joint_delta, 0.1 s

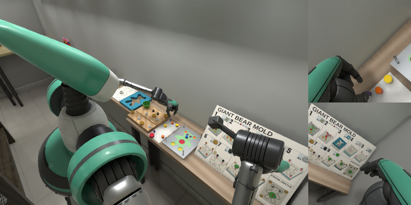R joints 2 66 46 128 78 -106 20, 338 -400 369, 0 0 -100, 100 0 0, 96, tips 15 -12 123, 21 106 124, 4 106 125, -13 107 122, -28 104 102. L joints 74 51 -91 102 41 -57 65, 534 179 69, 0 0 -100, -100 2 0, 11, tips 15 -29 124, 15 -66 125, 7 -43 74, -10 -41 65, -21 -39 59. Torso joints 347. Base. Camera -12 -479 810, 42 68 -60, 83 -55 -3

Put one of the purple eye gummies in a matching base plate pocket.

R500500500499500500499500 L476500494475477528509501t500500500i500500500m500499500r500501501l500500500
